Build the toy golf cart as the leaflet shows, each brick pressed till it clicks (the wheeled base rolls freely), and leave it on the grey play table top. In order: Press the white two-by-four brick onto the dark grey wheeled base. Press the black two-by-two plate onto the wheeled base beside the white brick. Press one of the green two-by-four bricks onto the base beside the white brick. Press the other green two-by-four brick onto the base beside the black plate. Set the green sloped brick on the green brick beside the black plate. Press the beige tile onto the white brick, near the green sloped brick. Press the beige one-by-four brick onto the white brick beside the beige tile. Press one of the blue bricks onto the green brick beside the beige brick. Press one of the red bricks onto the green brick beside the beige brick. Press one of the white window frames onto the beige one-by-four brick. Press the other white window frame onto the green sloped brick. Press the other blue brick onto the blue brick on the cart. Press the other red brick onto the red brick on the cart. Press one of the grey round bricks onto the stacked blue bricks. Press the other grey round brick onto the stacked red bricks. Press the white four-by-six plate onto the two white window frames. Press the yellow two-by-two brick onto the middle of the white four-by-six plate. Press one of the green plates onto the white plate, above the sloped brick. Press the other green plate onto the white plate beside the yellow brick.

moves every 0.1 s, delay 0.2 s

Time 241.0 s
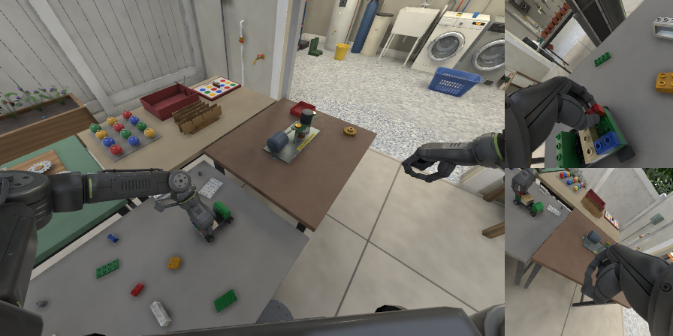C549 R599583318500600500436500577000t514533590i517542591m506537557r492535550l482534546e629544229 L460648310499600499425500566011t513474604i521451605m505451605r491464547l482465543e398564287 E496549

Lt503485495m500505498r500499500
L499503499
hold
hold
L499503499t503478491i497511496m499509496
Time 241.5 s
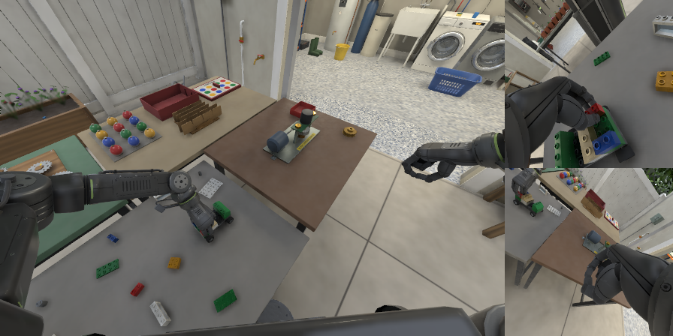C549 R599583318500600500436500577000t514533590i517542591m506537557r492535550l482534546e629544229 L460649310499600500425500566011t513474604i521451605m505451605r491464547l482465543e398565287 E496549

L499505499t504472487i497514494m499512494
L499506499
L499507498
hold
L499506498
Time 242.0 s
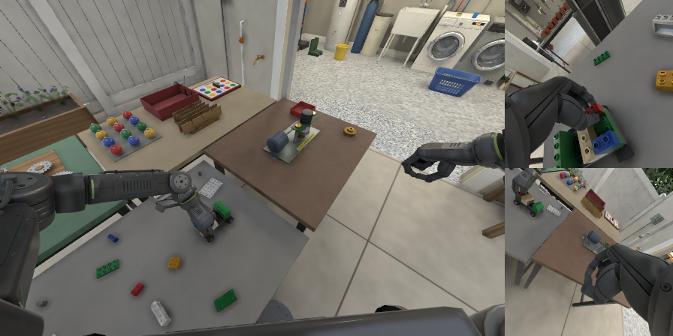C549 R599583319500600500436500577000t514533590i517542591m506537557r492535550l482534546e629544230 L460649311499600500425500566010t513474604i521452605m504451604r491464547l482465543e398566287 E496549

L499503499
L499500499t503478492i497510496m500508497
L499499499t501492498i499503499m500503499
Lt500501500i501500500m500500499
Lt500501500i501499500m500499500
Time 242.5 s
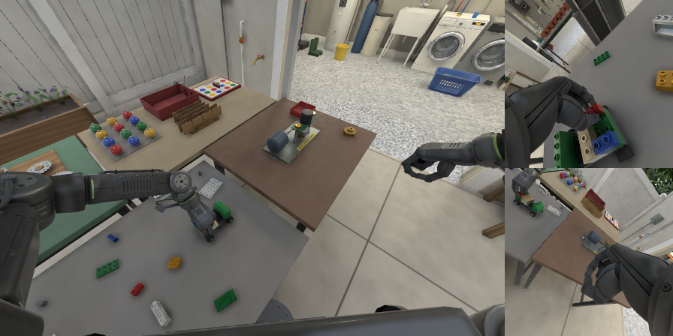C549 R599583319500600500436500577000t514533590i517542591m506537557r492535550l482534546e629544229 L460649310499600499425500566012t513475604i521451605m505450605r491464547l482465543e398565287 E496549

Lt500502500i500499500m500499500
Lt500502500i500498500m500498500
Lt500505500i500493500m500493500r500501501l500500501
Lt500505500i499491500m500492500r500500503l500501503
Lt500503500i499493500r500502505
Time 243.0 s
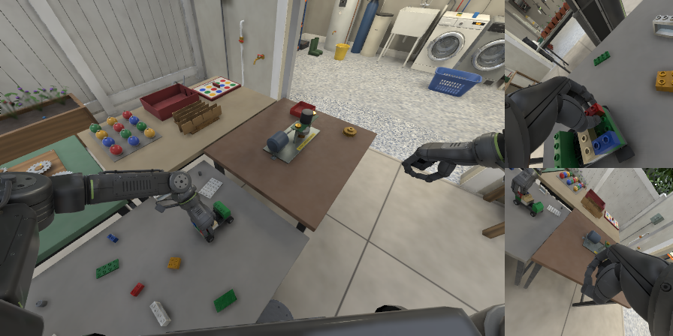C549 R599583318500600500436500577000t514533590i517542591m506537557r492535550l482534546e629544229 L460649310499600499425500566019t513478604i521447605m505447605r491464547l482465543e398565287 E496549

Lr500501503l501502504
L499498499r500502503
L499491499r500501503l500500501
L499483499t500497500i500502500m501502500r500500504l500500502e497489500
L500477499t500496500i500504500m501504500e496485500
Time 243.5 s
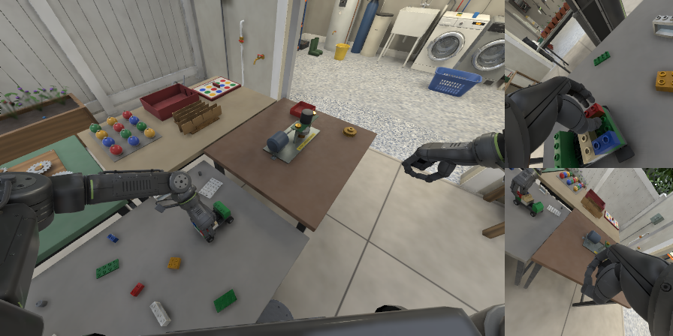C549 R599583318500600500436500577000t514533590i517542591m506537557r492535550l482534546e629544229 L459648310499600499425500566028t513481604i520441605m505441605r491467554l482467548e398565286 E496549

L500478499i500504500r500500501
L500485499t500497500i500505500m500504500
L499492499t500497500i500505500m500504500
Li500505500m500504500
Lt500497500i499505500m500504500
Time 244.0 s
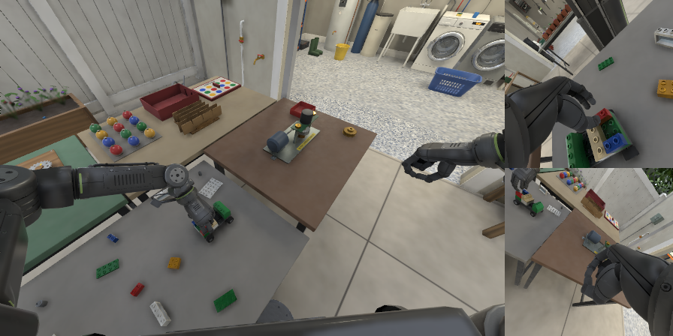C549 R599583318500600500436500577000t514533590i517542591m506537557r492535550l482534546e629544229 L460641310499600499425500566017t513476604i520447605m506446605r491466555l482467550e396560286 E496549

Li499505500m500504500
Lt500497500i500505500m500504500
Lt499497500i500505500m500504500
Lt499497500i500505500m500504500
Lt500497501i500504500m500504500
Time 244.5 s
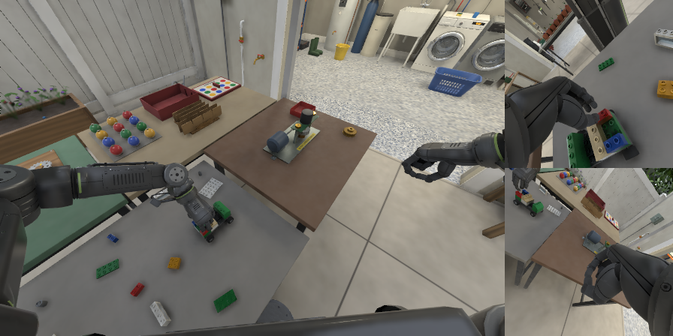C549 R599583318500600500436500577000t514533590i517542591m506537557r492535550l482534546e629544229 L460641310499600499425500566007t513472604i520454605m506453605r491466555l482467550e396560286 E496549

Lt500500501i501499501m500504499
Lt500511502i501484503m499509492
Lt500524502i499469502m498512476
Lt500531500i494463499m499507465
Lt500528497i494473497m501499469
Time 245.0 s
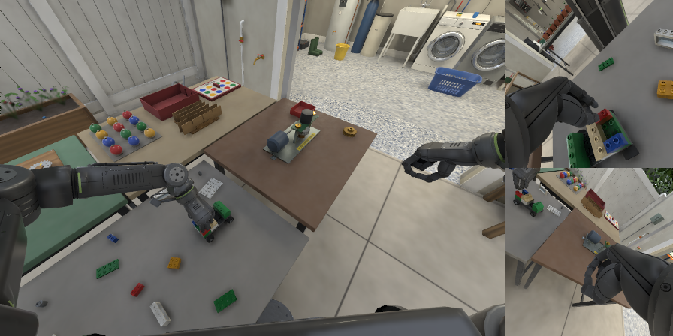C549 R599583318500600500436500577000t514533590i517542591m506537557r492535550l482534546e629544229 L460641310499600499425500566016t512481607i521441609m504465594r491466555l482467550e396560286 E496549

Lt500518496i496481495m501497485
Li496491497m501498496
Lm500498498
hold
Lt500496501i500501500
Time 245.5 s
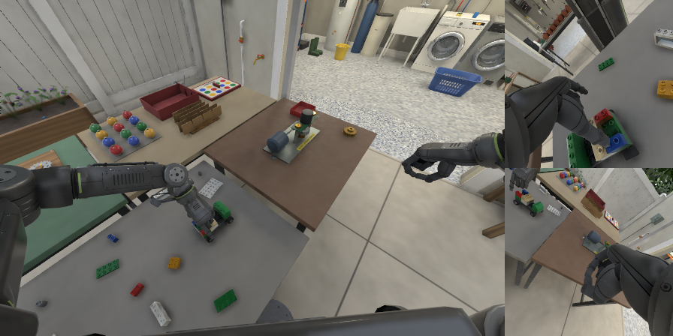C549 R599583318500600500436500577000t514533590i517542591m506537557r492535550l482534546e629544229 L460641310499600499425500566060t512510603i513411604m505464563r491466555l482467550e396560286 E496549

L492499505500494500500t500495502
L482497513500487500500t500497501i500503501
L473496521500480500500i499503501
L469496524501477500500
L468496525501476500500i500502501
L468496524500476500500e488497487
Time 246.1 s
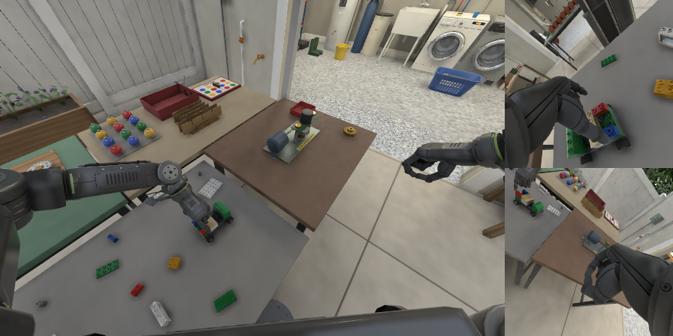C549 R599583318500600500436500577000t514533590i517542591m506537557r492535550l482534546e629544229 L452640316500600499413500550055t512506604i512415605m505463563r491466555l482467550e392560282 E496549

L469497524500477500500e490495489
L469497524500477500500
L469498525501477501500
L468499525501476501500
L469500524501476500500
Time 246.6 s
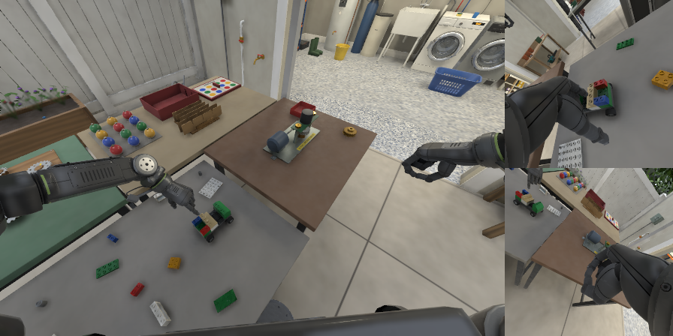C549 R599583318500600500436500577000t514533590i517542591m506537557r492535550l482534546e629544229 L439638327500600499401500517054t512506604i513416606m505463563r491466555l482467550e388558277 E496549

L469501524500476500500
L469501524500477500500
L469502524501477500500
L469502524501477501500e500501500
L469503524501476501500e501501501
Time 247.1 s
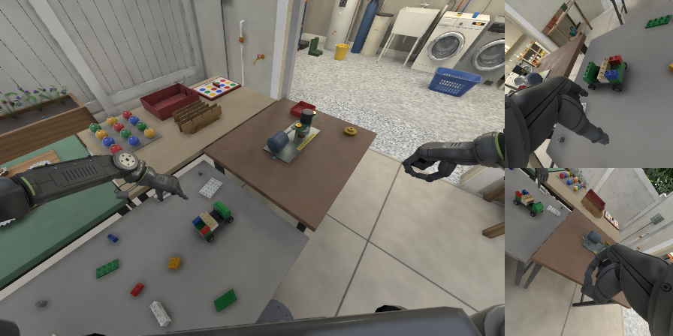C549 R599583318500600500436500577000t514533590i517542591m506537557r492535550l482534546e630544229 L427638337500600499401500485054t512506604i513416606m505463563r491466555l482467550e386560274 E496549

L469503525501476501500e503500504
L469504524501476500500
L469505524501477500500
L470506524500477500500
L472506523500479501500
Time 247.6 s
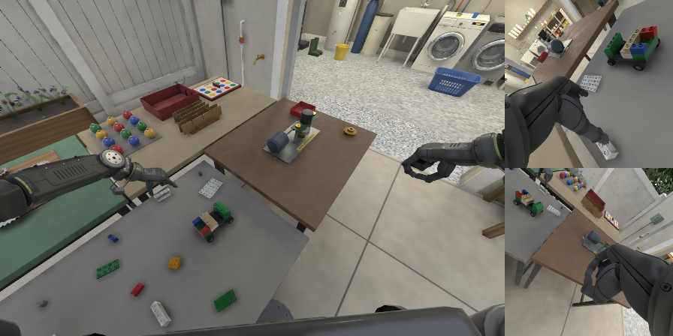C549 R599583318500600500436500577000t514533590i517542591m506537557r492535550l482534546e630544229 L412641349500600499415500448054t512506604i513416606m505463563r491466555l482467550e387561275 E496549

L475504520501481501500
L483503513501486501500
L491501506
hold
hold
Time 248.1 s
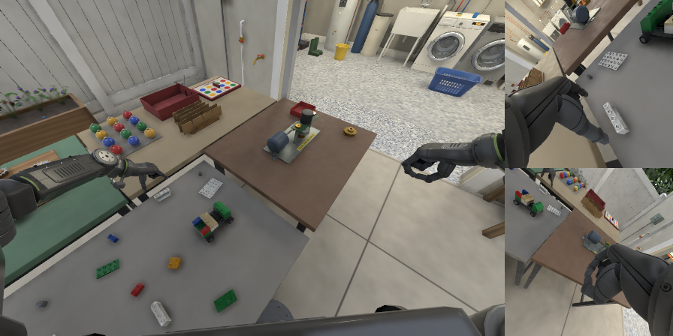C550 R599583318500600500436500577000t514533590i517542591m506537557r492535550l482534546e630544229 L402643356500600499430499429054t512506604i513416606m505463563r491466555l482467550e389564277 E496549

hold
L503509494500503500500
L505518488501506499500
L506523486501507499500
L505522488501506499500
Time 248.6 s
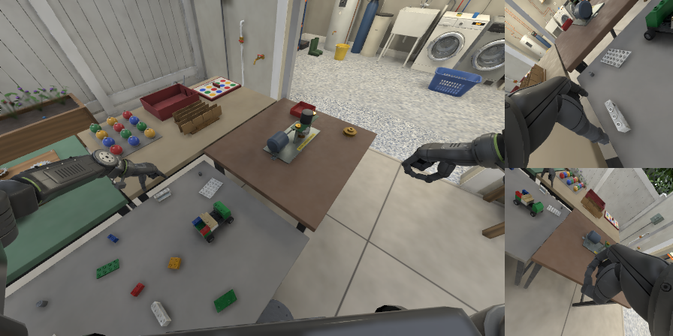C549 R599583318500600500436500577000t514533590i517542591m506537557r492535550l482534546e630544229 L403645355500600500429499430054t512506604i513416606m505463563r491466555l482467550e389565277 E496549

L504520492
L503519495
Ri500499499 L502516497
L500513498
hold
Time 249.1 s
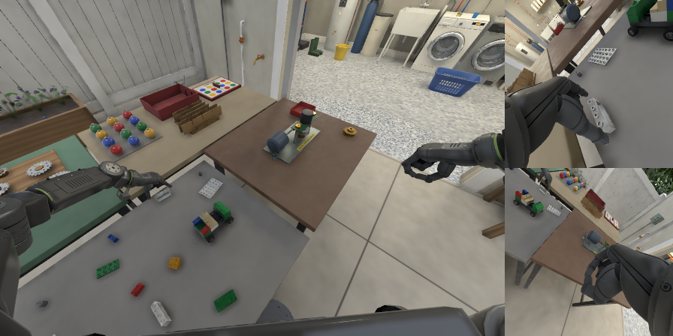C549 R599583318500600500436500577000t514533590i517542591m506537557r492535550l482534546e630544229 L405654352501600500425501434054t512506604i513416606m505463563r491466555l482467550e391572276 E496549

L500503499
L500501499
Lt500497500i500501500
Lt500495500i500503500
Lt500495500i500502500
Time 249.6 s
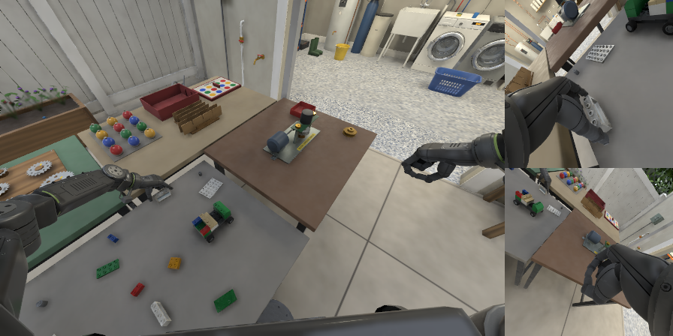C549 R599583318500600500436500577000t514533590i517542591m506537557r492535550l482534546e630544229 L405657352500600500425501434051t512504605i513419606m505463563r491466555l482467550e392573277 E496549

Ri500498499 Lt500495500i500499499
Lt500495500
Lt500495500i500497498
Lt500495501i500498500
Lt501483500i500513501m501500497r500500498l501500499
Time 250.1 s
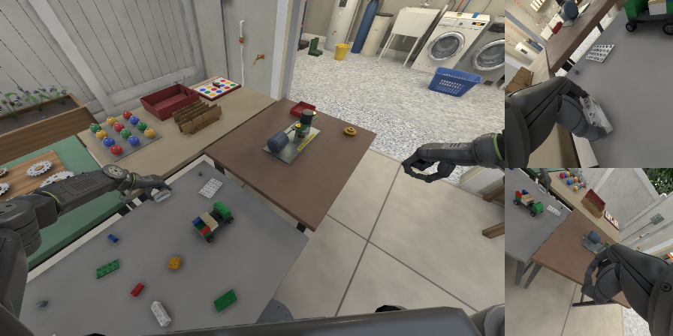C549 R599583318500600500436500577000t514533590i517542591m506537557r492535550l482534546e630544229 L405657352500600500425501434044t512498604i513422607m505463563r491466555l482467550e392573277 E496549

Lt502471497i502528500l501500498
Lt502469495i502532498r500500497
Lt502468494i502532497m500500497l501500498
Lr500500498l501500498
Lm500500497r500500498
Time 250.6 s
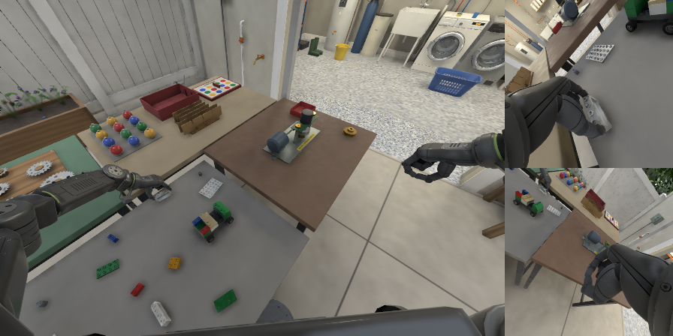C549 R599583318500600500436500577000t514533590i517542591m506537557r492535550l482534546e630544229 L405657352500600500425501434038t513494605i513425607m506463559r492466553l483467547e392573277 E496549

Lm500500497r500500498l500500498
hold
Lm500500498r500500498l500500498
hold
Rt501499503i499503504r500500501 Lm500500498r500499498l500499499
Rt499487512i498518514m500500502
Rt498471515i496537514m500500503r500500502l500500501
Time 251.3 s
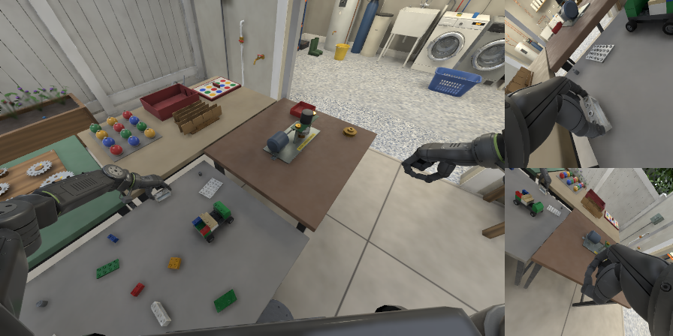C549 R599583318500600500436500577000t514533590i517542591m506537557r492535550l482534546e630544229 L405657352500600500425501434038t512494605i513425607m506463554r492467549l482467544e392573277 E496549

Rt498462509i497540506m500500504r500499504
Rt500471502m500500503r500499504l500500501
Rt501484499l500500501
Rt500494499i500504499l500500501
Rt500497499l500500501
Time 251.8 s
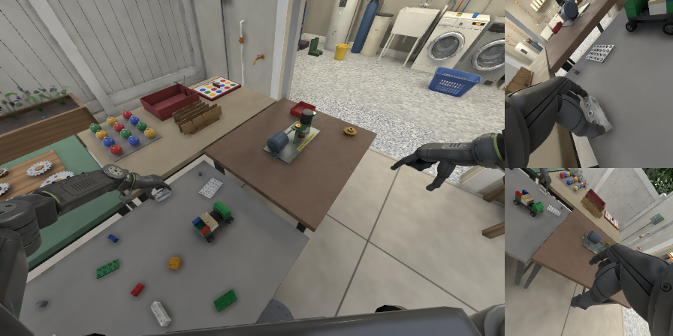C549 R599583318500600500436500577055t513494604i513586604m506537562r492534555l482534547e630544229 L405657352500600500425501434038t512494605i513425607m506463553r492466548l482466544e392573277 E496549

Rl501499503
Rl501499502
hold
hold
hold
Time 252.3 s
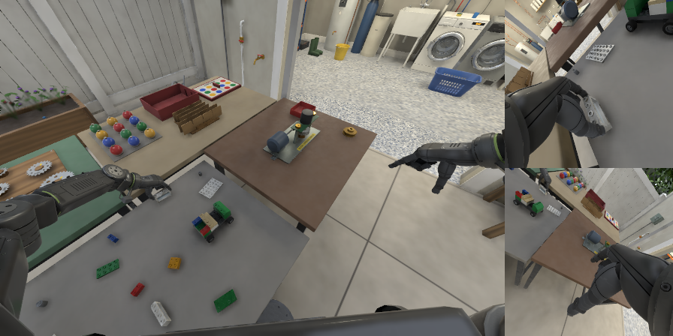C549 R599583318500600500436500577061t513490603i513589604m506537562r492534555l482533550e630544229 L405657352500600500425501434038t512494605i513425607m506463553r492466548l482466544e392573277 E496549

hold
hold
Lt504468494m500499499r500499499l500499499
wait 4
Lt501468494r499499499
hold
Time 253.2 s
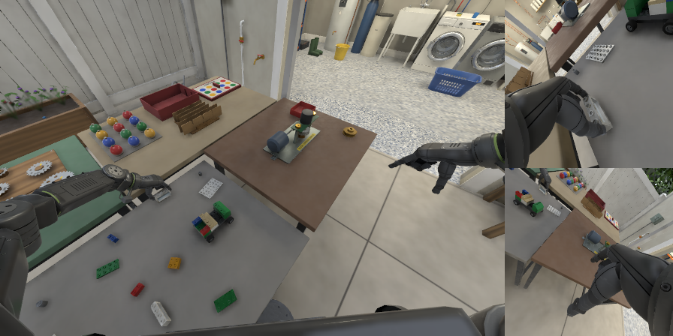C549 R599583318500600500436500577061t513490603i513589604m506537562r492534555l482533550e630544229 L405657352500600500425501434039t514494605i513424607m506462552r492465547l482465543e392573277 E496549

hold
hold
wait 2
R484507501499499501500 L500486499500504500500
R468516504498499503500 L502474498500509500500
R452524507496499505500 L507467495500515500500
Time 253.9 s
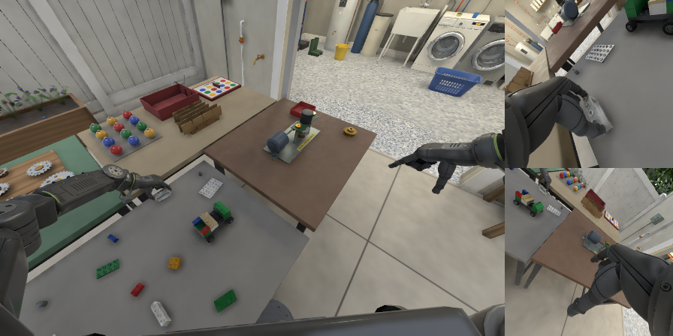C549 R598584319500600500436500577061t513490603i513589604m506537562r492534555l482533550e630544230 L405656352500600500424501435039t513494605i513424607m506462552r491464547l482465543e392573277 E496549

R445527508496499505500 L513469491500520500500
R442528508496498506500 L520473486500522500500
R441528508496498506500 L526477482499523500500
R441528508496498506500 L530479479499524500500
R441529508495498506500 L532481479499524500500
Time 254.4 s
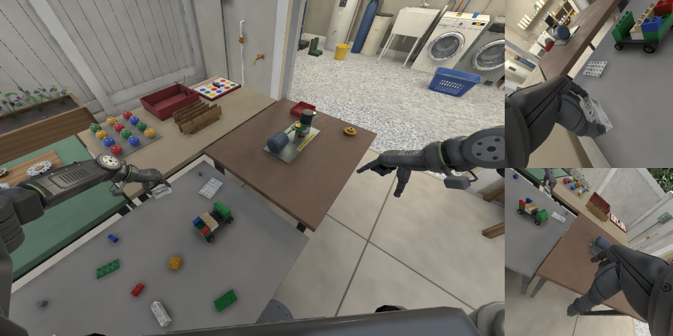C550 R575595322492599493434500575061t513490603i513589604m506537562r492534555l482533550e630547243 L411644348500600500409500457039t513494605i513424607m506462552r491464547l482465543e388566275 E496549

R441529509496498505500 L532482479500524500500
R441529509496498505500 L532484479500524499500
R441529509496498505500 L533486479500524499500
R441529508495498506500e479524550 L533488478499524499500
R441529509496499506500e475525549 L534490478499524500500e506494509
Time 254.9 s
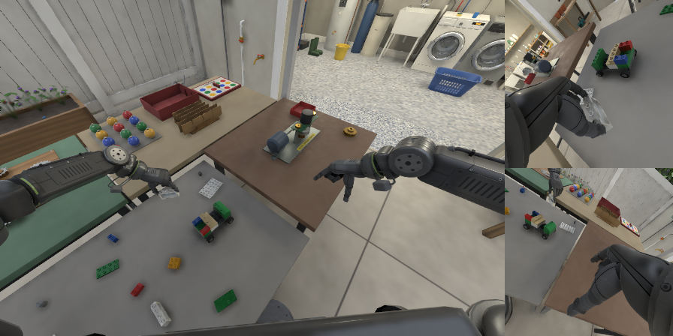C550 R549608326485598486432500573061t513490603i513589604m506537562r492534555l482533550e626557264 L425636340500600500400500492039t513494605i513424607m506462552r491464547l482465543e387562275 E496549

R441529509496499506500 L534492478499524500500
R441529509496499505500 L534495478499524500500
R442529509496498505500 L534497478499524500500
R442529509496498505500 L534500477500523500500
R442530509496498505500 L535501477500523499500
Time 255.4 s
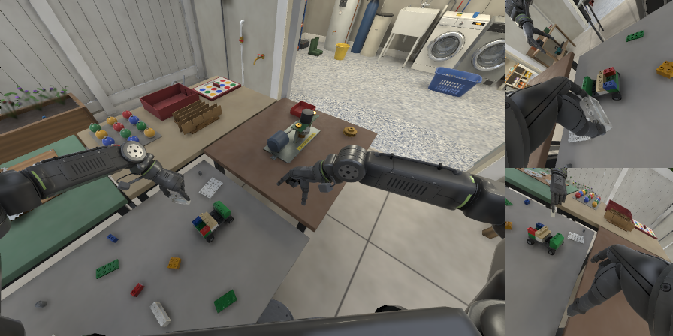C550 R526619329478595479430500572061t513490603i513589604m506537562r492534555l482533550e613568284 L438633332500600500403500524039t513494605i513424607m506462552r491464547l482465543e390560278 E496549

R441529509496499505500 L535503477500523499500e516502517
R441529509495499505500 L535504478499523500500
R441529509495499505500 L531504480499521500500
R443529509496499505500e447524521 L526503483500518500500
R446528508496499505500e448521517 L516501488500511500500t501468494
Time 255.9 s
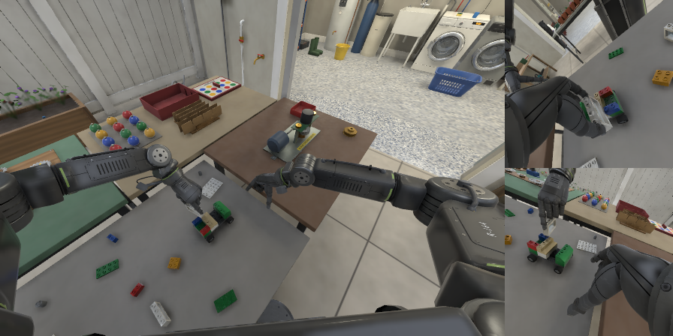C550 R500632333472591470428501570061t513490603i513589604m506537562r492534555l482533550e593580297 L453634322500600500417500556039t513494605i513424607m506462552r491464547l482465543e396561285 E496549

R451525508497499505500
R459521507497499504500
R468516506
R481510503499500501500 L501500499
hold
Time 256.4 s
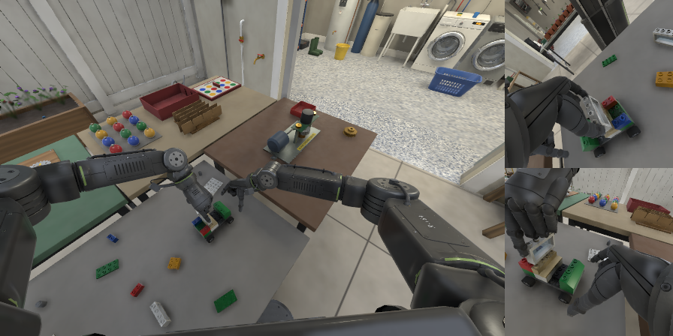C550 R477644336467587463426501568061t513490603i513589604m506537562r492534555l482533550e573588302 L459635319499600499425500566039t512494605i513424607m506462552r491464547l482465543e398562287 E496549

hold
L501499499
hold
hold
hold
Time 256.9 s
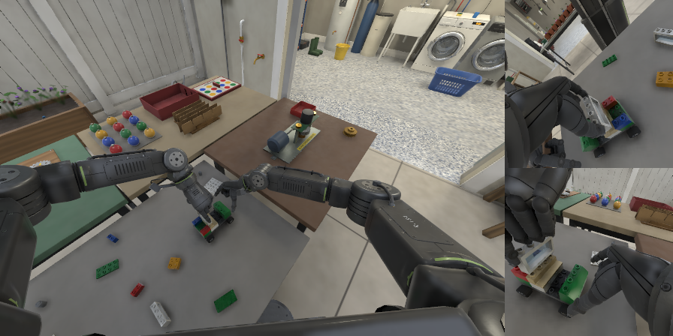C550 R475645336466587463427500568061t513490603i513589604m506537562r492534555l482533550e570589302 L459635319500600499425500566039t512494605i513424607m506462552r491464547l482465543e398562287 E496549

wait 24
R498505497
R496511494501500501500
R495515493
R495513493
R496511494500500500500
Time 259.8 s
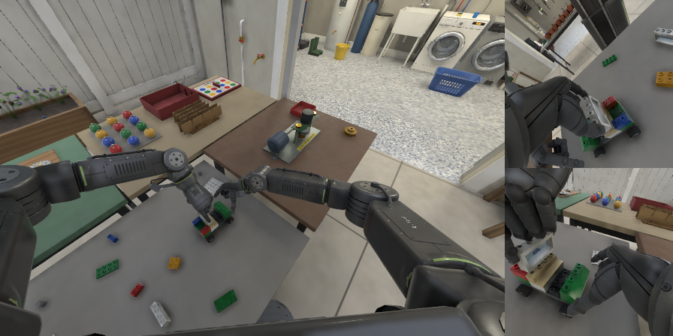C550 R473648335466587464426500568061t513490603i513589604m506537562r492534555l482533550e569591301 L459635319500600499425500566039t512494605i513424607m506462552r491464547l482465543e398562287 E496549

R497509495
R498506496
hold
hold
Rt500508501i500493501
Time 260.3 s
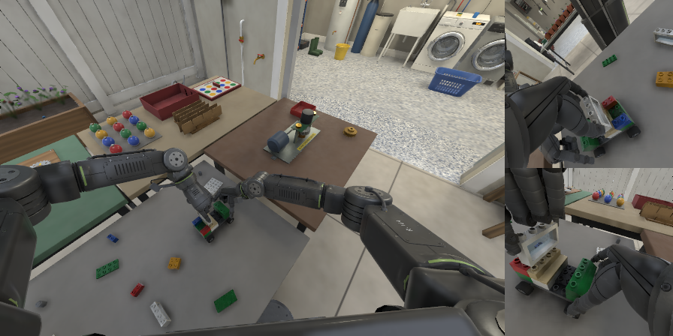C550 R472652334466587463426500568061t513490603i513589604m506537562r492534555l482533550e568593300 L459635319500600499425500566039t512494605i513424607m506462552r491464547l482465543e398562287 E496549

Rt500510501i500491501
Rt500509501i500492501
Rt500507500i500493500
Rt500506501i500494501
Rt500510501i500491501m500500498r500500498l500500499
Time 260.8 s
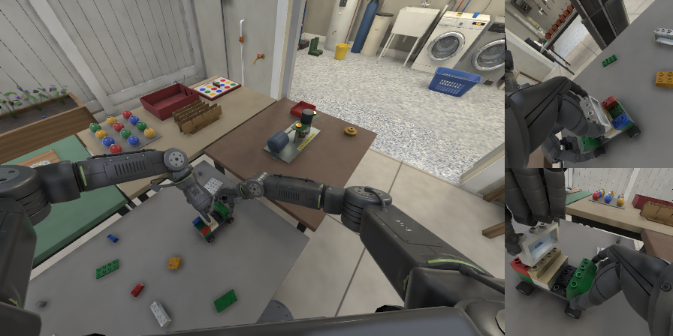C550 R472652334466587463426500568044t513501604i513577605m506537562r492534555l482533550e567593300 L459635319500600499425500566039t512494605i513424607m506462552r491464547l482465543e398562287 E496549

Rt500502500i500499500m500500501r500501500l500500501
Rt500501500
Rt500506500i500494500m499500500l500500499
Rt500512500i500488500m500500497r500500497
Rt501514500i501487500r500500497l501500498
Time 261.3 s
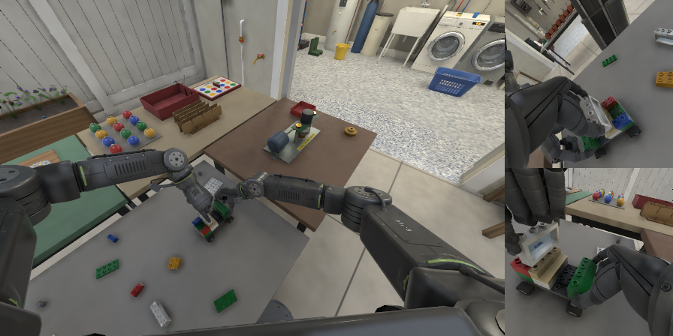C550 R472652334466587463426500568041t513503604i513575605m505537562r492534555l482533550e568593300 L459635319500600499425500566039t512494605i513424607m506462552r491464547l482465543e398562287 E496549

Rt501512500i501489500m500500497l501500498
Rt501508500i501493500m500500497r500500498l501500498
Rt501505500i500495500r500500498l500500498 L501503499
Rt500504500i499496500m500500498r500500498 L501507500501499500500
Rt500503500i500497500l500501499 L501508500
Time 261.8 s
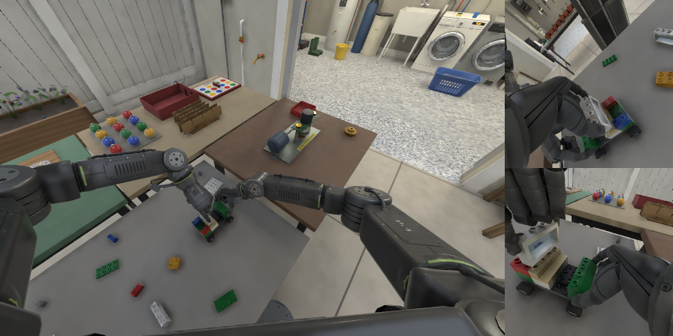C550 R472652334466587463426500568041t513503604i513575605m505537557r492534551l483533547e568593300 L459635319500600499425500566039t512494605i513424607m506462552r491464547l482465543e398562287 E496549

Rm500500501r500500501 L500506500501499500500
Rt500503500i500498500m500500502l500500501 L500504499
Rt500502500m500500503r500500502l500499502
L501502498
Ri500498500m500500502r500500502l500500502 L502501498
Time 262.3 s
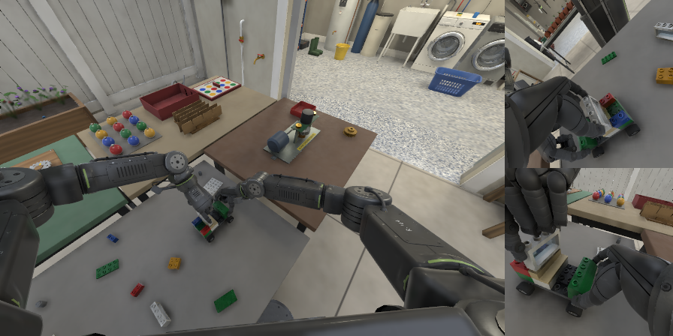C550 R472652334466587463426500568041t512502604i512576605m505537559r492534552l482533547e568593300 L459638319500600500424499565039t512494605i513424607m506462552r491464547l482465543e399563287 E496549

hold
Rm500500501 L501501498
Rm500500501 L501503499t503468494
L500504499
Rr500500501 L500506499
